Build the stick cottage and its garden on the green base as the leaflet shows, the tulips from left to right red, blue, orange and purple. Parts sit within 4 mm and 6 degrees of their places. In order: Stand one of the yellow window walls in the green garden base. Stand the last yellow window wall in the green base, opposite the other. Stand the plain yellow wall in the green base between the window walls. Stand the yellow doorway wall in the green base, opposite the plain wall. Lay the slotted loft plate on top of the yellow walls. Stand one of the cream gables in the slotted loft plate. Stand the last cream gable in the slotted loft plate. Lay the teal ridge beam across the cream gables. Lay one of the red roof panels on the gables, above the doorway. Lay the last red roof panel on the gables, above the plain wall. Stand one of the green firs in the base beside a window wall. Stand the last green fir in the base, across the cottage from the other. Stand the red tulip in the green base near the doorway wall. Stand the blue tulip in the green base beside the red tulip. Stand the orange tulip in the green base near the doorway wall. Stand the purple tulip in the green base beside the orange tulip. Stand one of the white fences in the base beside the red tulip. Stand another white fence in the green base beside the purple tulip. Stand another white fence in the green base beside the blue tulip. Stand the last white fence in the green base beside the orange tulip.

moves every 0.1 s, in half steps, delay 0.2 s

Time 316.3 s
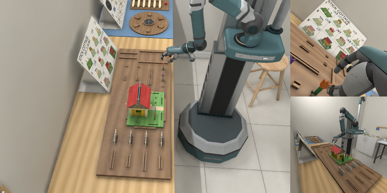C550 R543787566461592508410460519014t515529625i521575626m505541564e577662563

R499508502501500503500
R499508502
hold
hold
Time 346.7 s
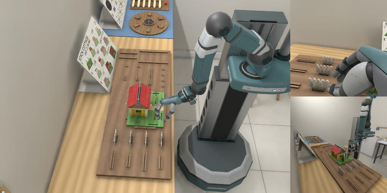C550 R530775442469576443406485530016t515531624i521562625m505562626e580654468

R501500431482500490500
R501500474492500497500
hold
hold
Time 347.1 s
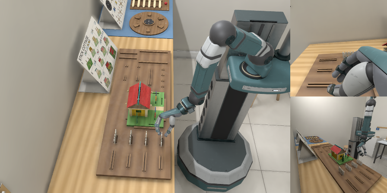C550 R530775422477566429405500531016t515531624i521562625m505562626e582656459

R501500498
B493500500
B482500501
B468500502
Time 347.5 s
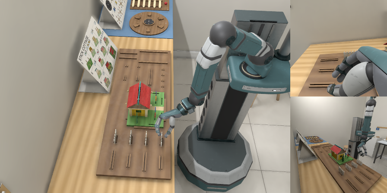C550 R530775421477566428405500531016t515531624i521562625m505562626e582656458

B456500502
B446500503
B440500503
B436500504
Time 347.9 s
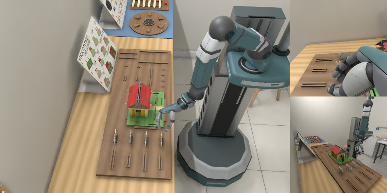C550 R531775430477566428405500531016t515531624i521562625m505562626e583656470

B434500504
B436500504
B441500504
B449500503
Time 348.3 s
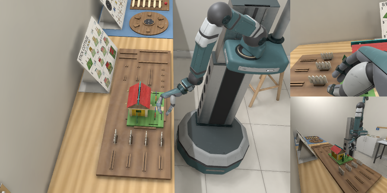C550 R534775458478566428404500530016t515531624i521562625m505562626e585656495

B459500502
B472500501
B485500501
hold
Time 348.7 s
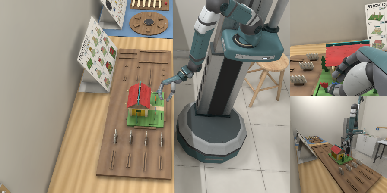C550 R535775479478566428404500529016t515531624i521562625m505562626e586656516

hold
hold
hold
hold
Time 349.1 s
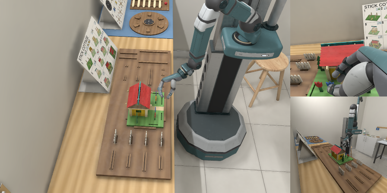C550 R536775482478566428404500528016t515531624i521562625m505562626e587656520

hold
hold
R499502494
R492508473500496500500
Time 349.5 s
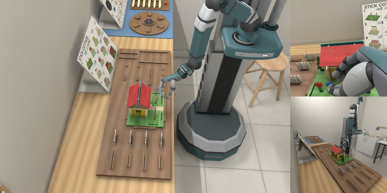C550 R536775482478566428404500529016t515531624i521562625m505562626e587656520

R481520436500490500500
R470530398500486500500
R471536369500482500500
R480536356500480500500
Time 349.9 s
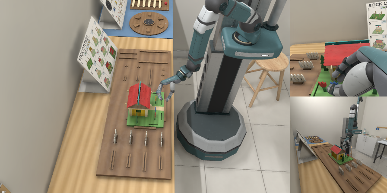C550 R534777476481566427403500525016t515531624i521562625m505562626e586659517

R492534359500480500500
R500528379500482500500
R504518416499488502500
R504508459
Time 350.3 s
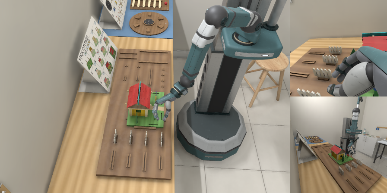C550 R530785448491566425401500512016t515531624i521562625m505562626e587670505

R502500487
R501498498500500500500
hold
hold
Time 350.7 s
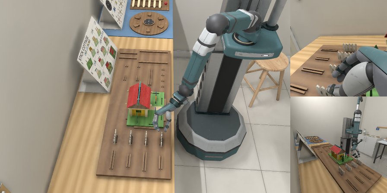C550 R530787436495565424400500506016t515531624i521562625m505562626e588675500

R500516500
R501538498
R501552498
R501552498
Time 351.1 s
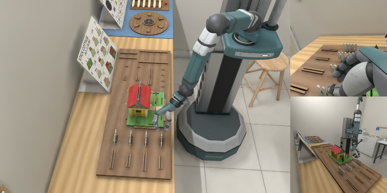C550 R530788436495565425400500506016t515531624i521562625m505562626e588676500

R500536500
R499516502
R499504502
hold
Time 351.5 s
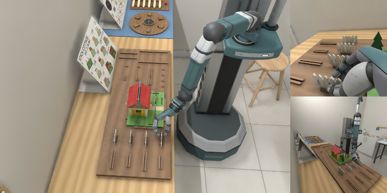C550 R531798436496565424400500506016t515531624i521562625m505562626e586684498

R500500500t500501500i500499500m500498500
Rt500505500i500496500m500494500
Ri500496500
Rt500505500i500495500m500494500
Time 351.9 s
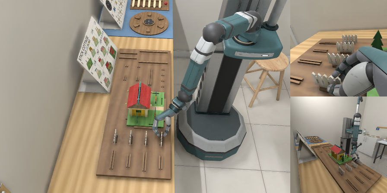C550 R530799436495565424400500506015t515532624i521562625m505561626e586685498

Rt500504500i500495500m500494500
Rt500504500i500495500m500494500
Rt500504500i500495500m500499499
Rt500502499i500499499m500498498
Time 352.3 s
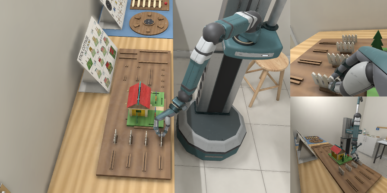C550 R530798436495565424400500506004t516537624i521556625m505554626e586685498

Rt500507497i500497498m500496497
Rt501511496i500494497m500494498
Rt501512496
R500490500
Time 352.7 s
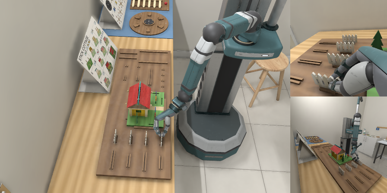C550 R530798436495565424400500506001t515538624i521554625m504554625e586685498

R500474500i499494498
R500446500
R500418500
R501412520500502500500
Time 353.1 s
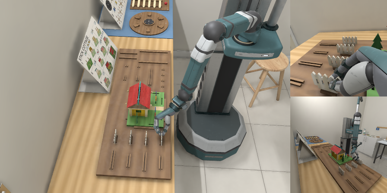C550 R530795436495565425400500506000t516539624i521554625m504553626e586683498

R501426552500506500500
R501450580500512500500
R500472597500514500500
R500486607500516500500
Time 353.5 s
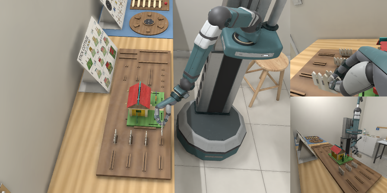C550 R530779443493565425400500509000t516539624i521554625m504552626e589668503

R500490611500518500500
R498490613500518500500
R498492613500520500500
R498492613501520498500
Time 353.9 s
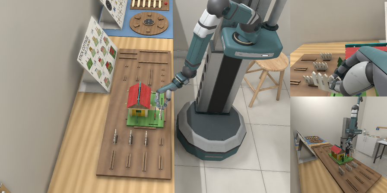C550 R530775465484565426402500521000t516539624i521554625m504552626e588660513

R498490613501522498500
R498490613500522500500
R498490613500524500500
R498490613500524500500
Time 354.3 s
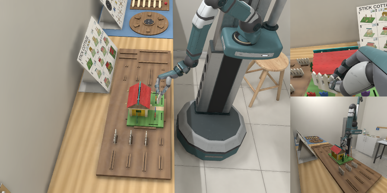C550 R530773489474565429406500535000t516539624i521554625m504552626e586655523

R498488613500524500500
R500490614502524501500
R500490614500526500500
R497490614500526500500
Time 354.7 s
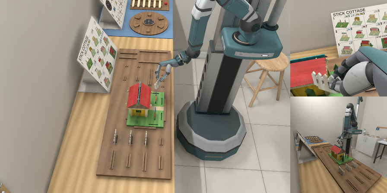C550 R529771512462565434414500550000t516539624i521554625m504552626e585651534

R497490614500526500500
R499490615500528500500
R497488614500528500500
R498490613502528501500
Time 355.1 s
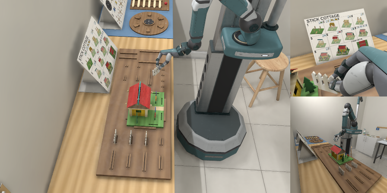C550 R529768535450565443425500566000t516539624i521554625m504552626e585649546

R499490615502528501500
R499488615501528498500
R499488615501528498500
R499488615502526501500
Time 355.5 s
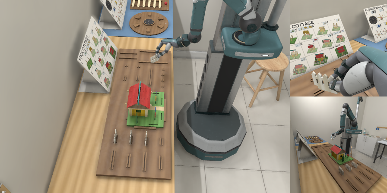C550 R529766558440565453439500579000t516539624i521554625m504552626e587647558

R499490615502526501500
R498492588500520500500
R500496546
hold
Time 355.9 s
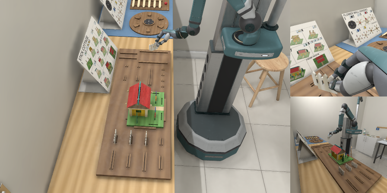C550 R528764581433565465454500589000t516539624i521554625m504552626e591645569

hold
hold
hold
R500500500500500500500
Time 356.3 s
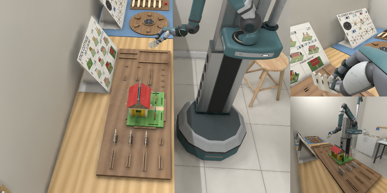C550 R528764584432565467456500590000t516539624i521554625m504552626e592645572

B503500500
B509500500
B515500500
B521500499
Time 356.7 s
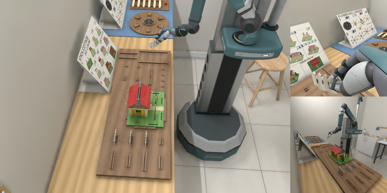C550 R528764584432565467456500590000t516539624i521554625m504552626e592645571

B527500499
B533500498
B538500498
B543500498
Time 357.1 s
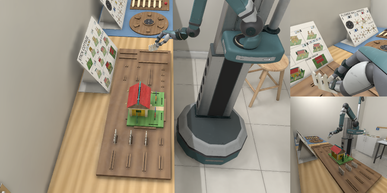C550 R528764574432565467456500590000t516539624i521554625m504552626e591645563

B548500498
B553500498
B557500498
B561500497
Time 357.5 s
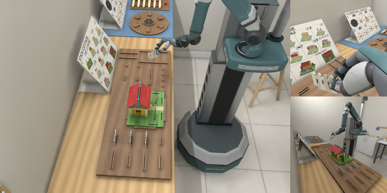C550 R527764556432565467457500590000t516539624i521554625m504552626e590645546

B565500497
Rt500510496 B568500497
B571500497
B573500497
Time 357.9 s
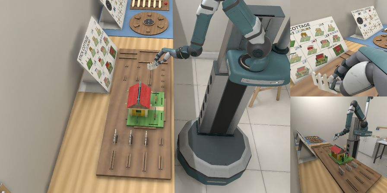C550 R526764531431565468458500591000t516539624i521554625m504552626e589645521

B575500497
B576500497
B577500497
B578500497
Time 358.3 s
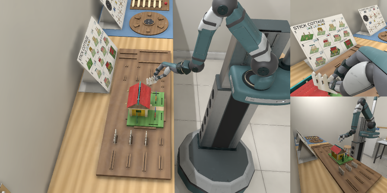C550 R524764501431565468458500591000t516539624i521554625m504552626e587645492

B578500497
B577499497
B575499497
B574500498
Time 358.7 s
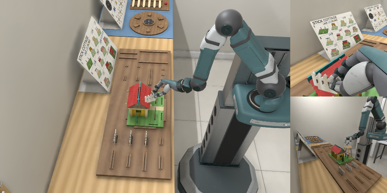C550 R522764470431565469459500591000t516539624i521554625m504552626e585645460

B572500499
B569500498
B566500497
B564500498
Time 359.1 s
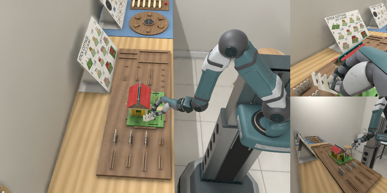C550 R520764440431565470460500592000t516539624i521554625m504552626e583645429

B559500497
B555500498
B551500498
B546500498
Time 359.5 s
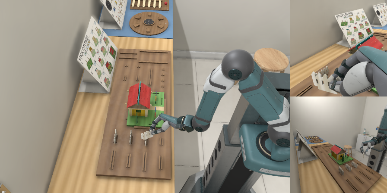C550 R518764415431565470460500592000t516539624i521554625m504552626e581645403

B541500498
B536500499
B530500499
B524500499
